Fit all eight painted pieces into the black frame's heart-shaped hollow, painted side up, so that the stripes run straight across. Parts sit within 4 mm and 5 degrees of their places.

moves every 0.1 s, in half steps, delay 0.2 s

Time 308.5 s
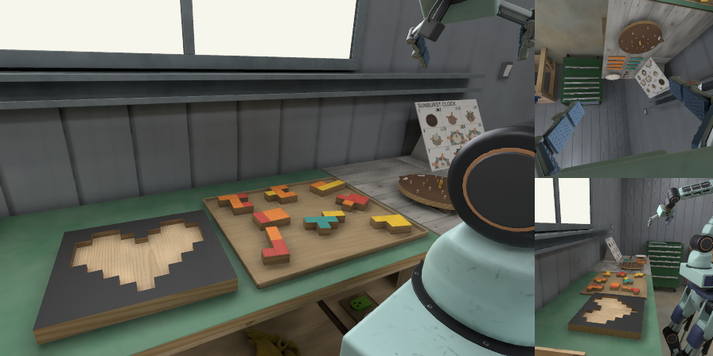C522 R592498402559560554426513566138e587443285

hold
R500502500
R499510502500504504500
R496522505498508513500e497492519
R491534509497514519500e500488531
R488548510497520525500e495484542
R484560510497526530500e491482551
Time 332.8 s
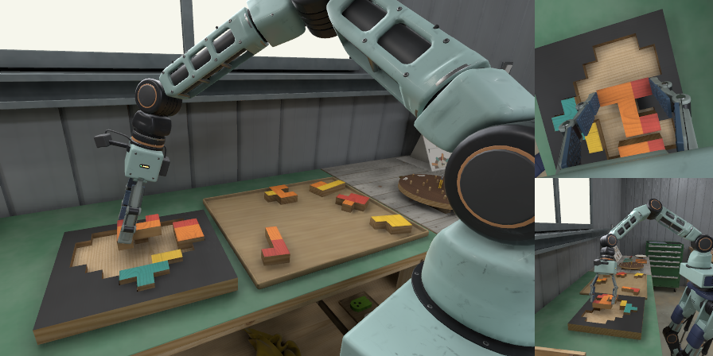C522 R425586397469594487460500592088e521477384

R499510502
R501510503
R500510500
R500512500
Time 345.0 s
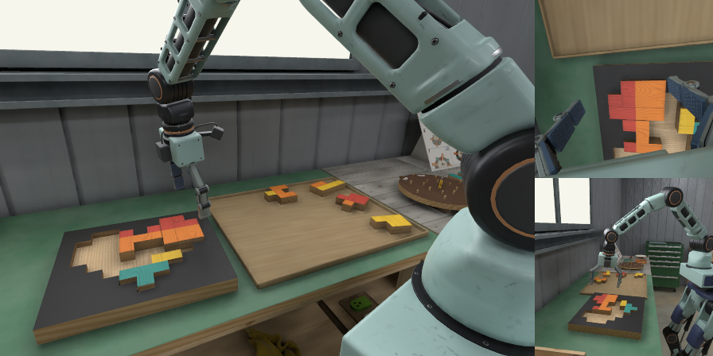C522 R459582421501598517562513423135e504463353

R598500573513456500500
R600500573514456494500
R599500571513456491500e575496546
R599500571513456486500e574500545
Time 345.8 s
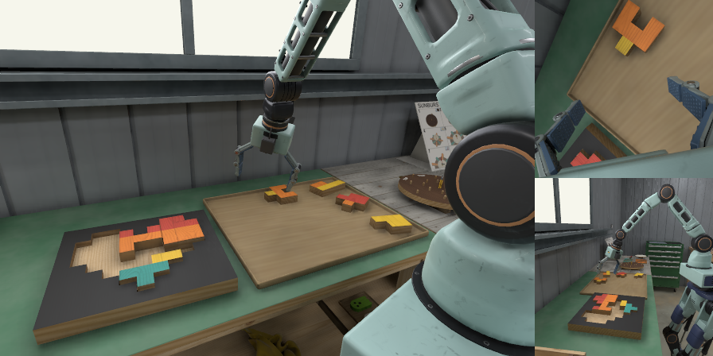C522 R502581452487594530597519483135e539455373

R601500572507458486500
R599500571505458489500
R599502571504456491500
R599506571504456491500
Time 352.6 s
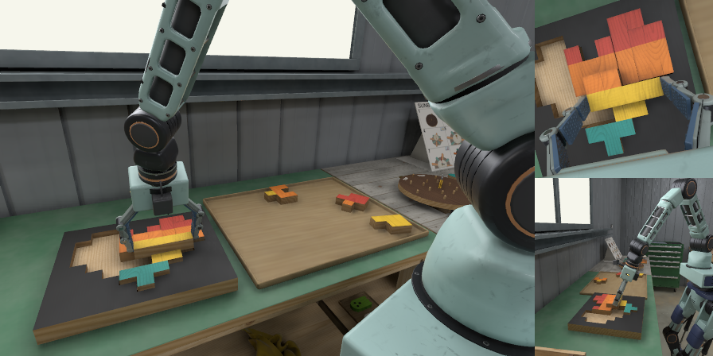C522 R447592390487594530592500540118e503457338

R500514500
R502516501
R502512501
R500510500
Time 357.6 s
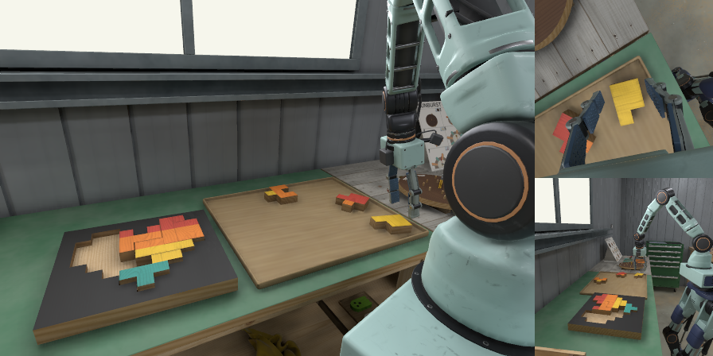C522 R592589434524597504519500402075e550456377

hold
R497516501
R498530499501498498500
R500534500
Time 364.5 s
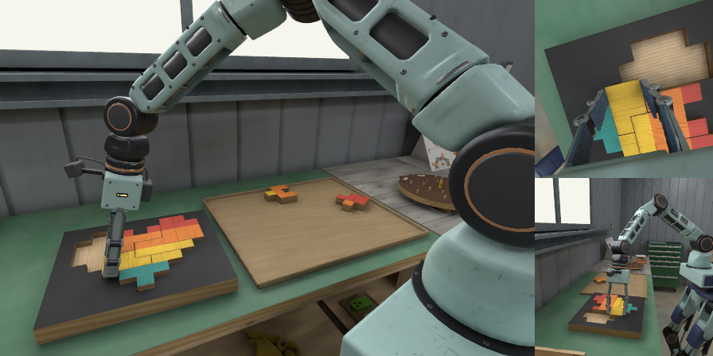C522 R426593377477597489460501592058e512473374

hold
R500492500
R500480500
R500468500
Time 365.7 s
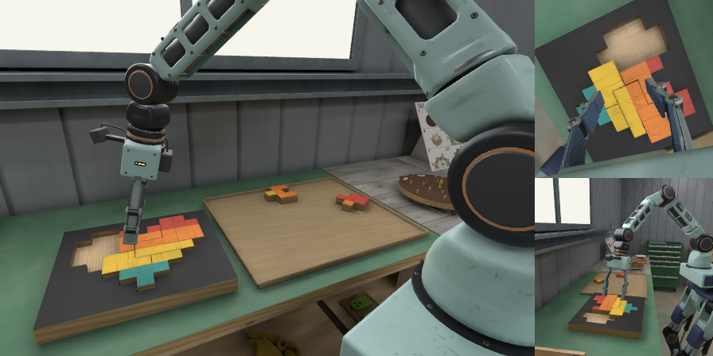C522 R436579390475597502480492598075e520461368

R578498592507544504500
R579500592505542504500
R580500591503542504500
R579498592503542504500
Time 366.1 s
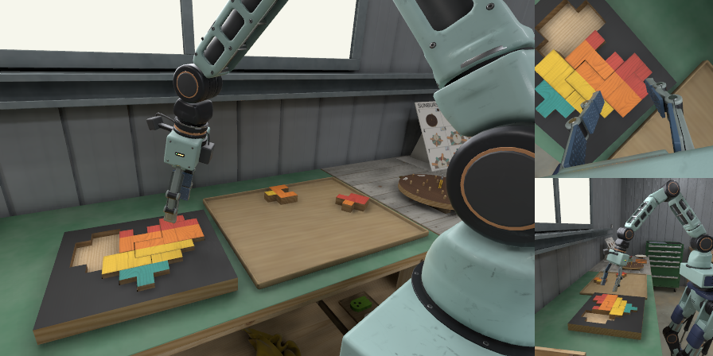C522 R453578409475595517513486598075e528454364

R577500589500540504500
R579500590500542504500
R581500593500542504500
R579500592500542504500
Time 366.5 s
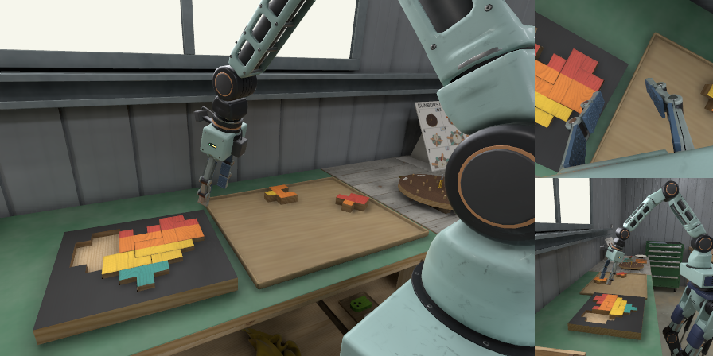C522 R471578429478594525543486589075e533453367

R579500590500540504500
R579502590499540506500
R580504591498542508500
R576512586497540510500e533528543
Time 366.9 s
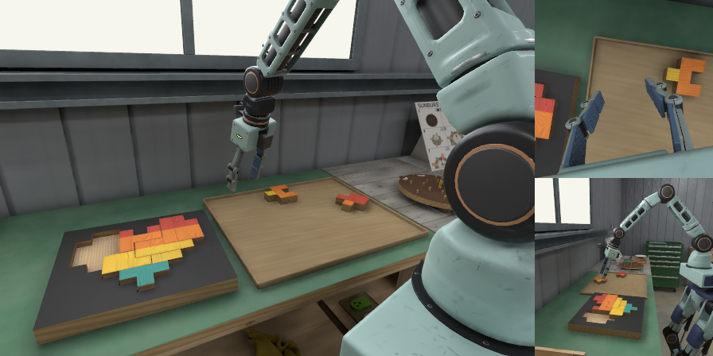C522 R488578450484594530569489571075e537455372

R571518582495536511500e536536549
R560528568496530509500
R542534547496520507500
R523536527498512504500
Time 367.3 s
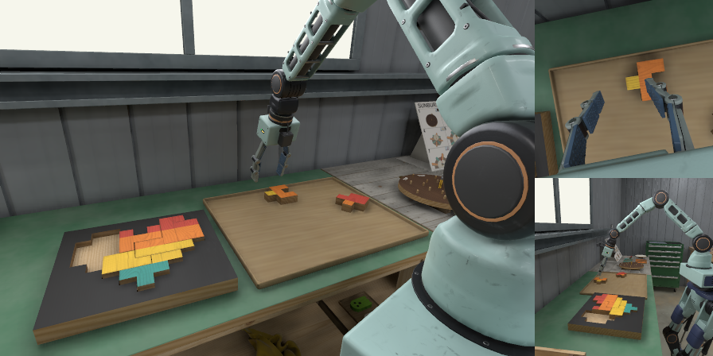C522 R504581468486594531587497549075e544462381

R508530511
R501518503
R500506500
R501502498
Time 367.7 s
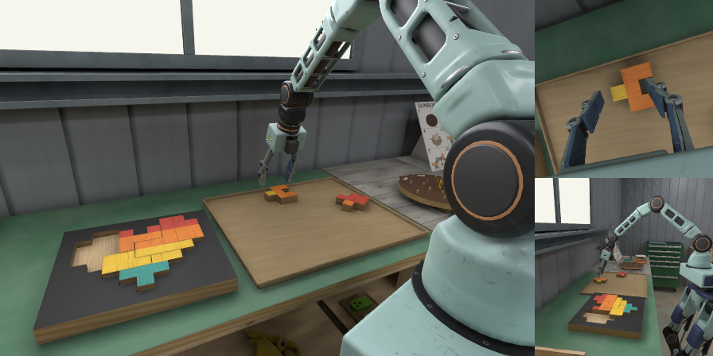C522 R508588473486594531591500542075e546468387

hold
hold
R501514498
R501530498500498500500
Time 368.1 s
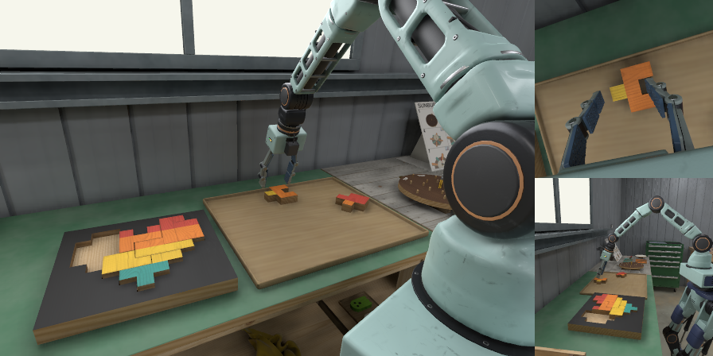C522 R508589473486594531591500542075e546468388

R501536498
R500530500
R500520500
R500514500500500500474
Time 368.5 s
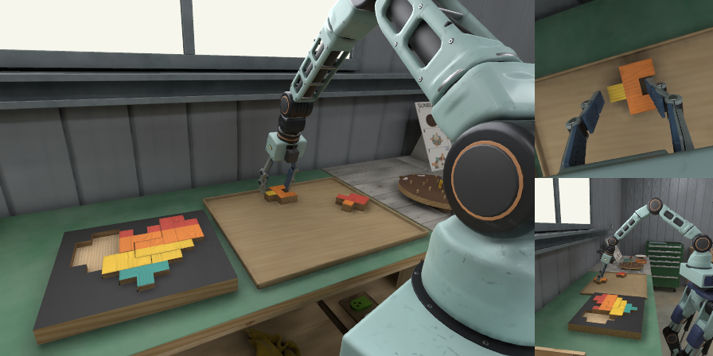C522 R509595473486594531590500543075e545471389

hold
hold
hold
hold
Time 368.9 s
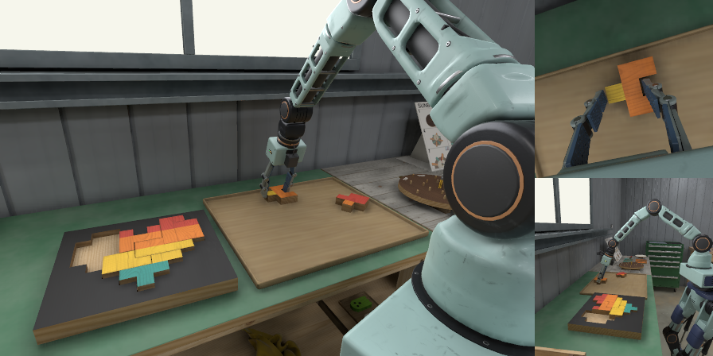C522 R509597473486594531590500543060e545473391

hold
R500498500502500501490
R500486500
R500470500500500500500
R500452500
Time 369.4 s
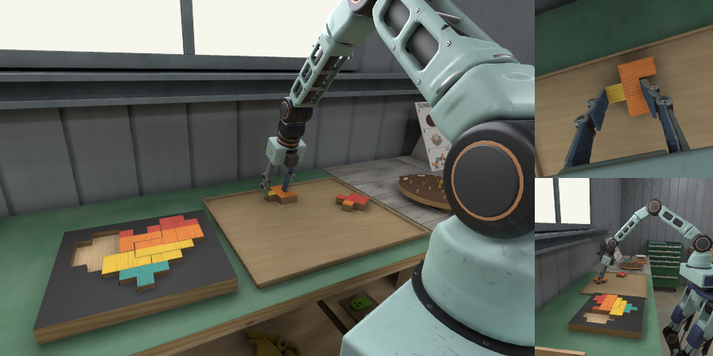C522 R509597473485594531590500543058e545472391

R497444496
R484440483500492500500
R466444465500482500500
R443454443498472499500
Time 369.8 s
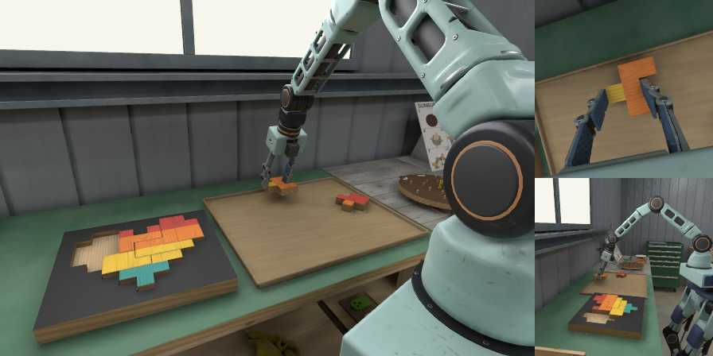C522 R508588472485594531590500543058e546467387

R423462426498464499500
R412476417500460500500
R411486414500458500500
R411494414499458502500
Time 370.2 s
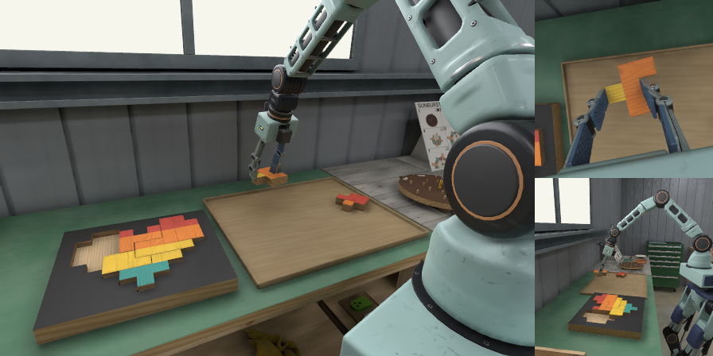C522 R497577461480594528580500560058e546460380

R411498414497458501500
R410500411498458499500
R411500414500458500500
R413502415499458502500
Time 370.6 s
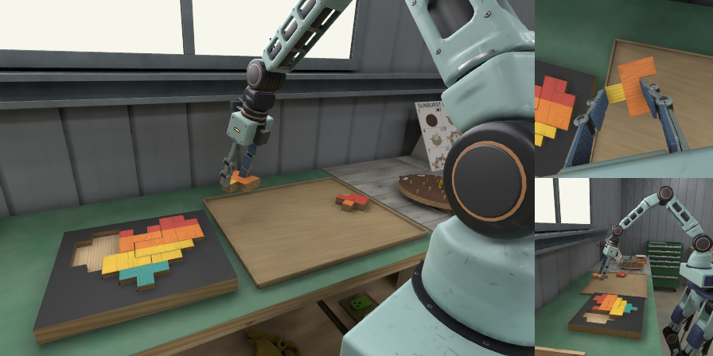C522 R477576442472594520557500582058e544456376

R413502415499458502500
R413500415500458500500
R412498412500458500500
R410500411498458499500e466522510
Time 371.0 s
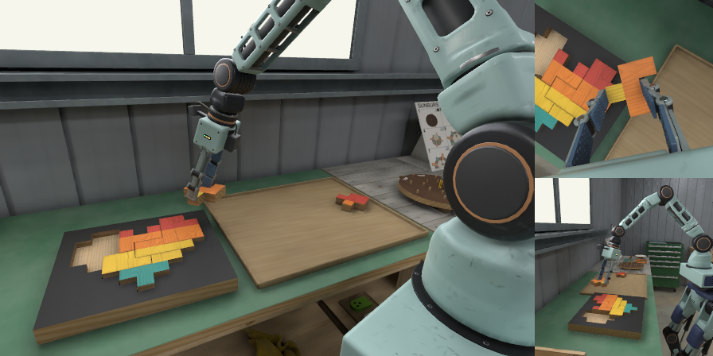C522 R458576423467594510529500596058e539457375

R413500415500458500500
R413504415499458502500
R412506412499458502500
R415512418500462500500
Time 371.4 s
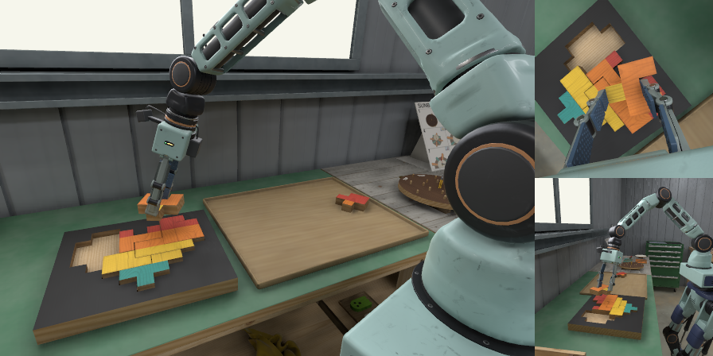C522 R439576404466594499497499600058e530461376

R426518428500466500500
R443524443499472502500
R464528464499482502500
R484528483499492502500
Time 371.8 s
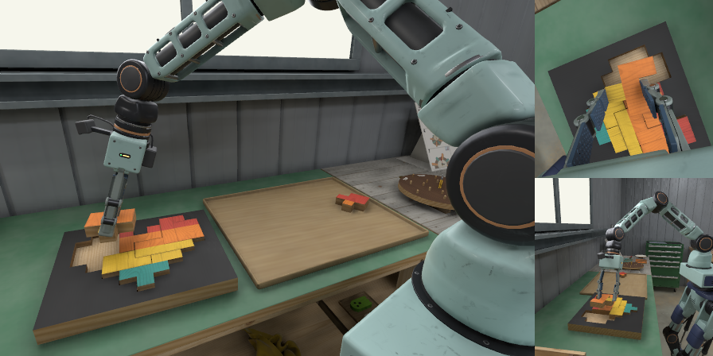C522 R421578386469594489468500595058e518470376

R495526496
R502516501
hold
hold
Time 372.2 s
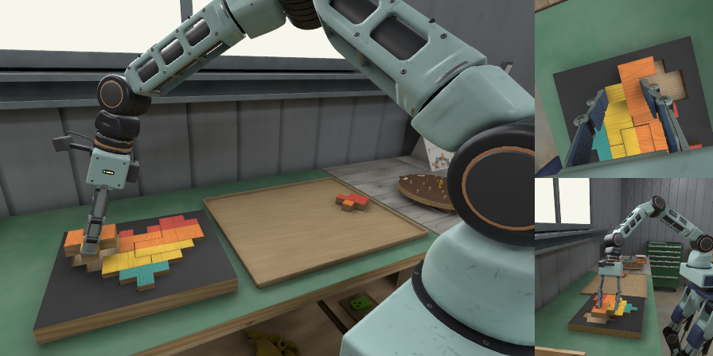C522 R416584381469594486460500592058e513475377

hold
hold
R500504500
R501510503502500501500
R501512503
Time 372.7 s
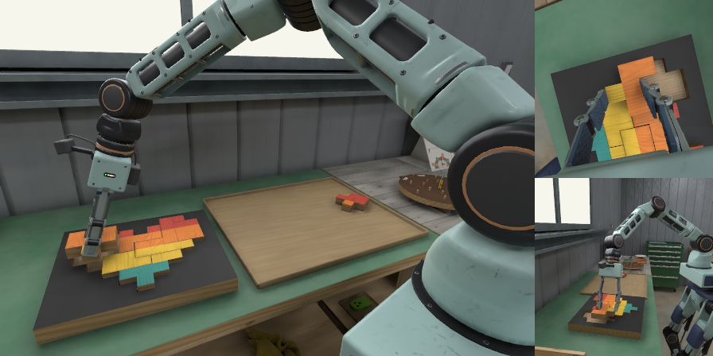C522 R416585381469594486460500592058e513476378

R500512500
R500510500
R500510500
R500512500
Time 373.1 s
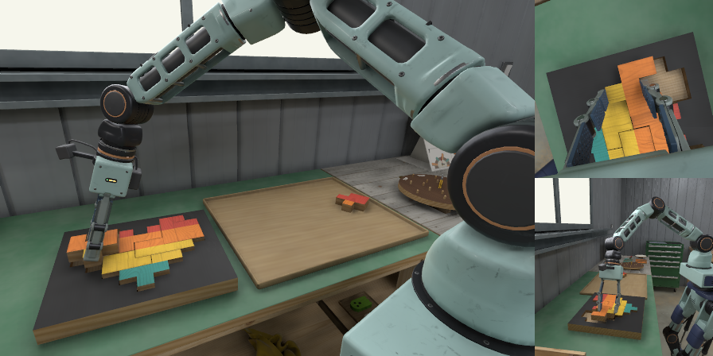C522 R416588381468594487460499592058e513476378

R500514500
R501516498
R502514496
R501512498
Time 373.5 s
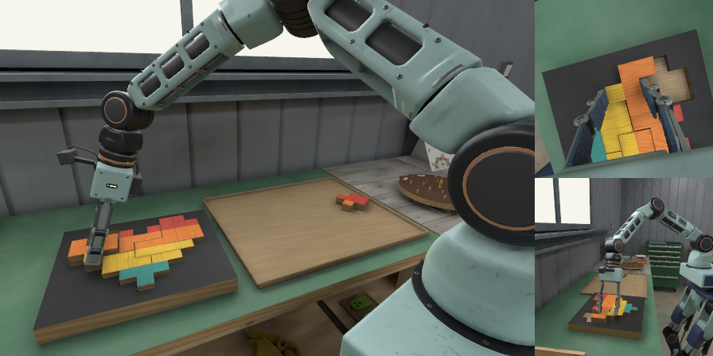C522 R416590381468594487460499592058e512478378

R500510500
R500506500
hold
hold
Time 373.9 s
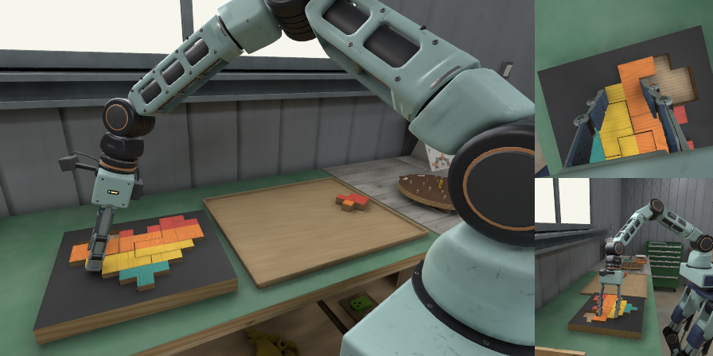C522 R416593381468594487460499592058e511479379

R500500500500500500510
R500500500500500500508
hold
hold
R500494500
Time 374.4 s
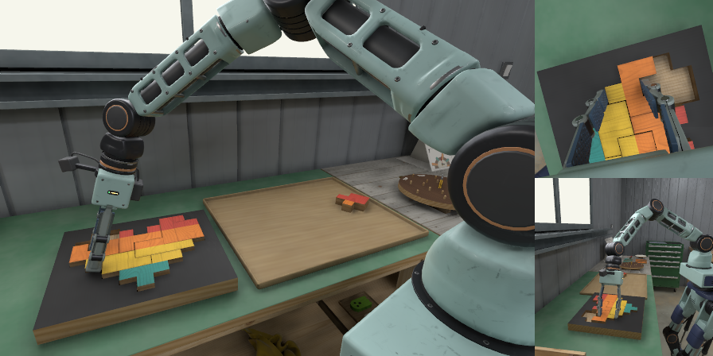C522 R416593381468594487460499592065e511479379

R500482500
R500468500
R500456500
R512456508501506498509
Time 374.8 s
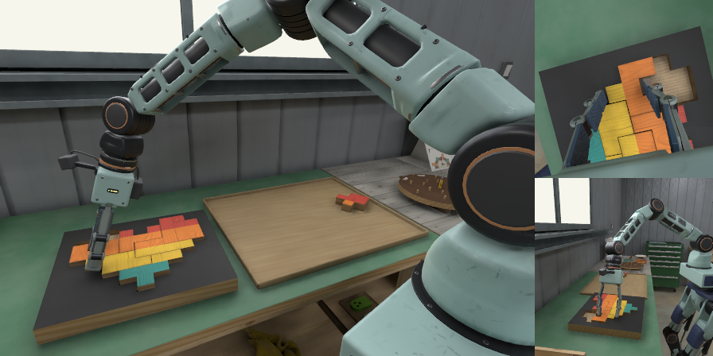C522 R416592381468594487460499592066e512478378

R532462520503516495500
R561470534504528491500
R587476549507540490500
R604484560507548490500
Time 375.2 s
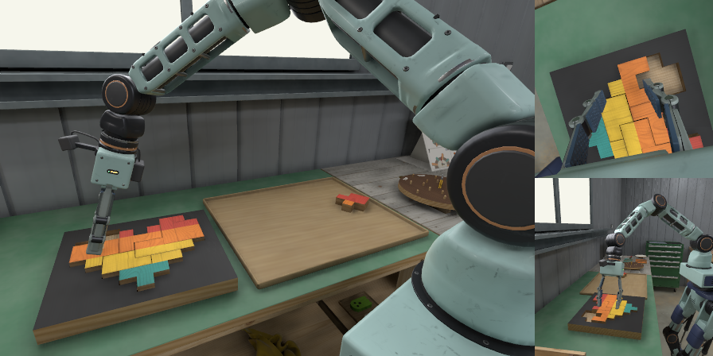C522 R419583383469595490465499594073e515471376

R613488564506554492500
R615494565507554495500
R613498564506554496500
R616500564504554497500
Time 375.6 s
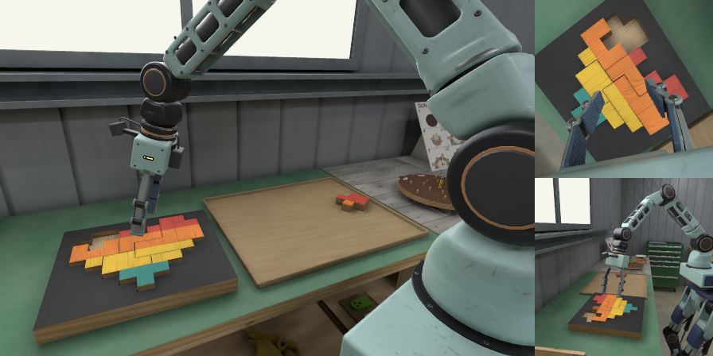C522 R441579395474597504499496600075e524458368

R614500563503552499500
R613500564502552501500
R613500564501552503500
R614500563501552503500
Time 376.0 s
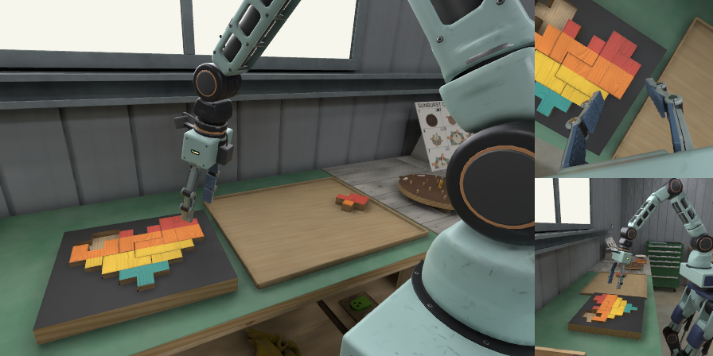C522 R466578409479596517539492592075e532450361

R616500564501552503500
R612500562499552502500
R614500563499552502500
R612500562501552503500
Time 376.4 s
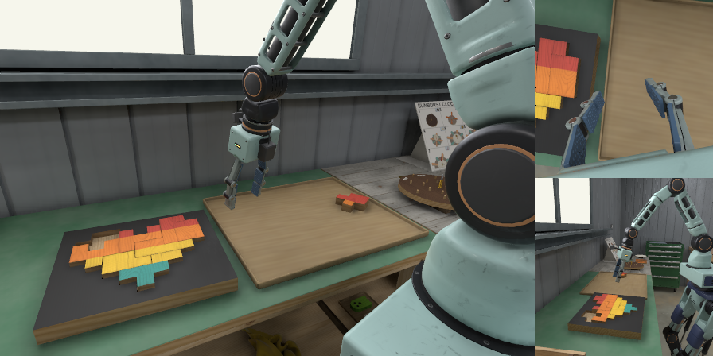C522 R490578423485596524571494570075e539446360

R614500563502552501500e520504514
R614500563503552499500
R616500564504554497500
R612498562504552497500
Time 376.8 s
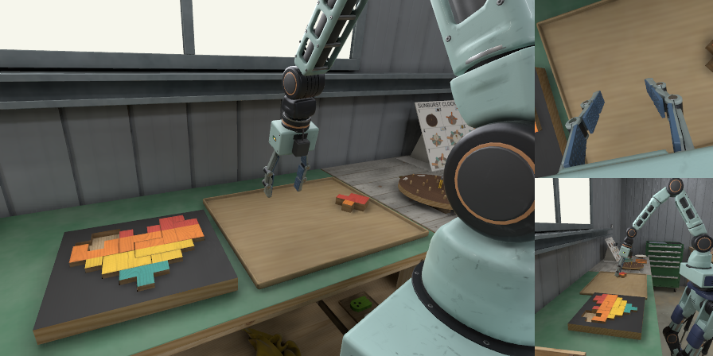C522 R515578437493596528593496536075e544447363

R614498563505552498500
R616502564506554501500
R616506564505554503500
R610510561505550503500
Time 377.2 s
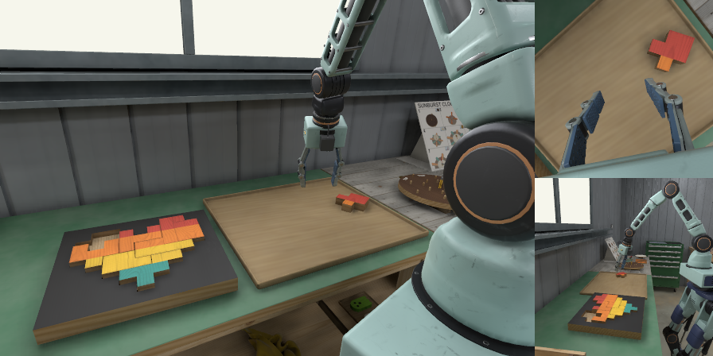C522 R541578451506595531600495497075e546449368

R603518557505546503500
R586526547505538503500
R561534534505526503500
R533534519504516502500
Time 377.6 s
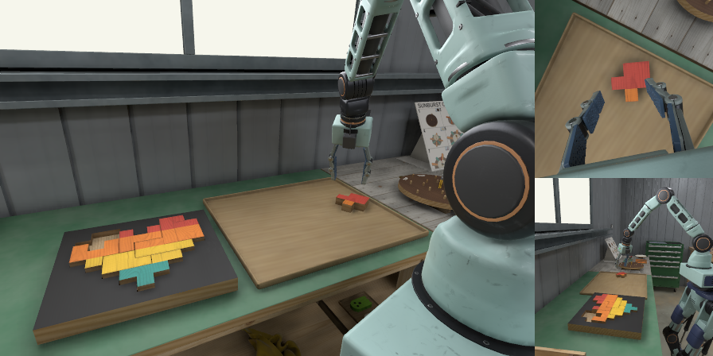C522 R565581464515594529591498459075e549456377

R513528506
R502518501
hold
hold
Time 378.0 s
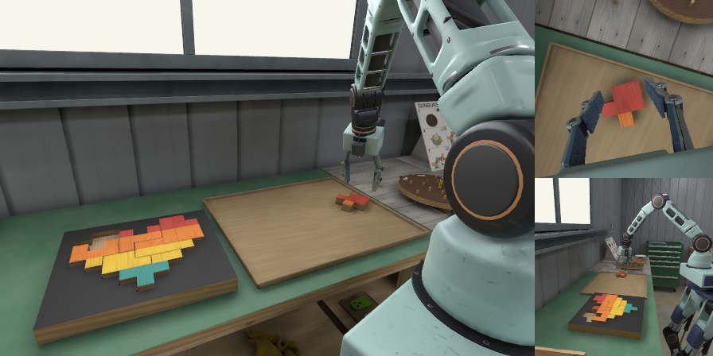C522 R574588469518594529585500447075e551463384

hold
hold
R500516500
R501532498500498500500
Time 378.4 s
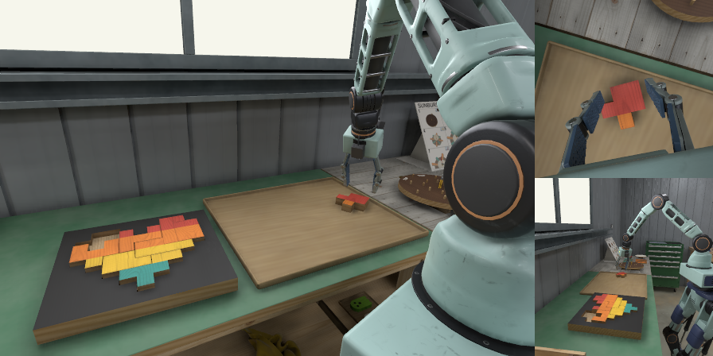C522 R574589469518594529585500447075e550463384

R501536498
R500530500
R498520499
R498514499500500500474
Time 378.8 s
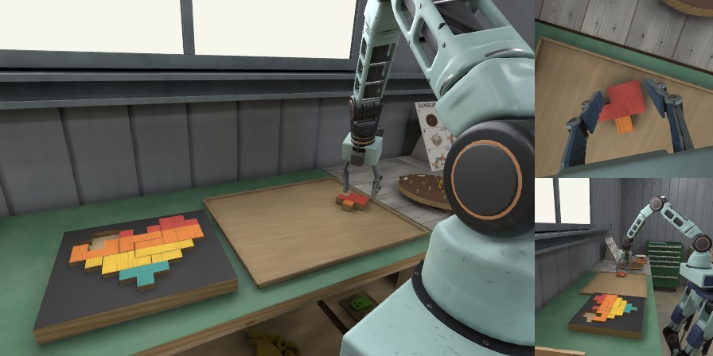C522 R574595468517594529585500448075e550466387

R500506500
hold
hold
R500500500
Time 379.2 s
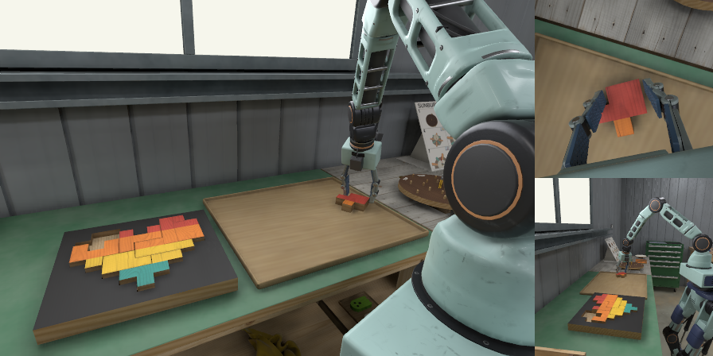C522 R574597468517594529585500448063e550468388

hold
R500498500500500500490
R500486500
R500472500
R500454500
